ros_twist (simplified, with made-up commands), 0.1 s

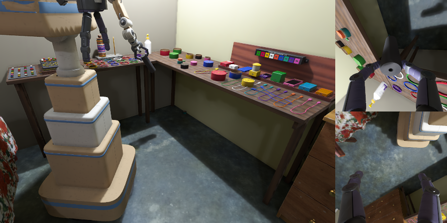R 307 -337 1035, 0 0 -100, 0 100 0, 126, tips 0 -74 146, 0 74 147. L 253 626 801, 34 53 -78, -78 -30 -55, 43, tips 0 30 146, 0 -30 146. Base. Camera 538 -860 1142, -5 87 -49, 100 7 3

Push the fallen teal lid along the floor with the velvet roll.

right_twist: {linear: {x: 0.000, y: 0.000, z: 0.000}, angular: {x: 0.00, y: 0.00, z: 0.00}}
right_gripper: {position: 0.126}
right_thumb: {thumb_x: 0.000, thumb_y: 0.000, thumb_z: 0.000}
right_index: {index_x: 0.000, index_y: 0.000, index_z: 0.000}
left_twist: {linear: {x: 0.019, y: 0.005, z: -0.118}, angular: {x: 0.16, y: -0.43, z: 0.47}}
left_gripper: {position: 0.028}
left_thumb: {thumb_x: 0.000, thumb_y: 0.000, thumb_z: 0.000}
left_index: {index_x: 0.000, index_y: 0.000, index_z: 0.000}
cmd_vel: {linear: {x: 0.000, y: 0.000}, angular: {z: 0.00}}
